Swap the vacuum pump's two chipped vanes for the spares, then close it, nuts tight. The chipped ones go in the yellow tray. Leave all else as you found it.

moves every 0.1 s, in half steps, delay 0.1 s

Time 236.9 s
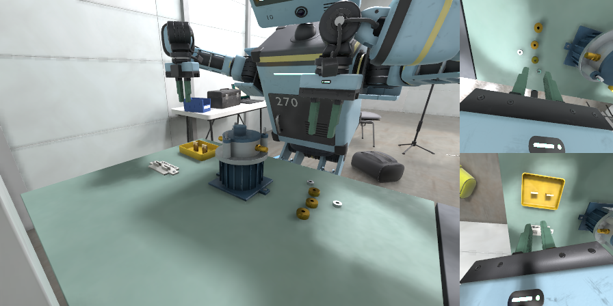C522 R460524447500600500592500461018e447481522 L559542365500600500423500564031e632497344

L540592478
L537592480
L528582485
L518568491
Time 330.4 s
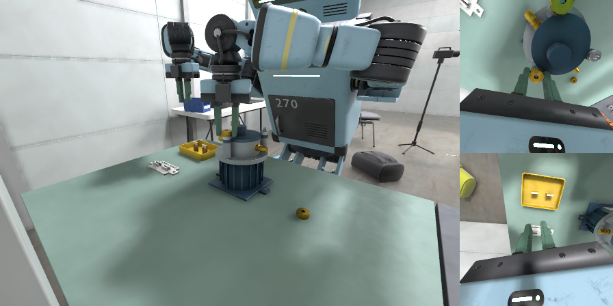C522 R460524447500600500592500461018e447482522 L500539377501600501589500455027e573494360

L500500500499610502500
L500500500499610502500e501502498
L500500500500472500500
hold
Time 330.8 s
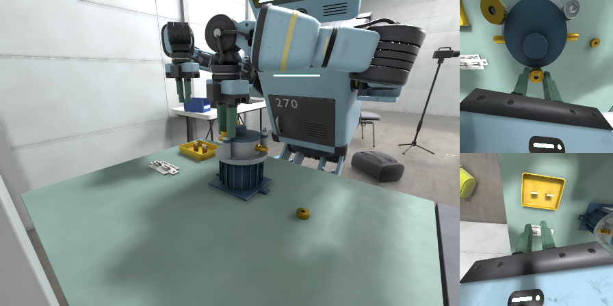C522 R460525447500600500592500461018e447482522 L500539377501600500548500412028e573494360

hold
hold
hold
L500500500500510500500
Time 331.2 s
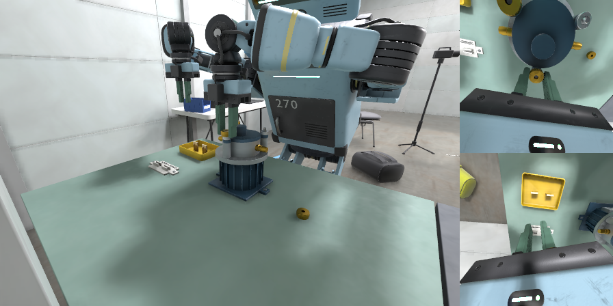C522 R460524447500600500592500461018e447482522 L500539377501600500573500432027e573494360

L500500500500520500500
L500500500500526500500
L500500500500526500500
L500500500500518500500
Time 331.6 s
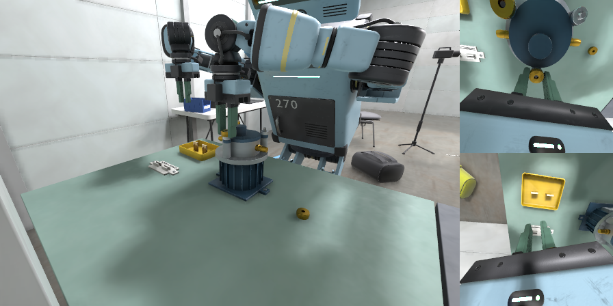C522 R460525447500600500592500461018e447482522 L500539377501600500563500422027e573494360

hold
hold
L500500500500504500511
hold
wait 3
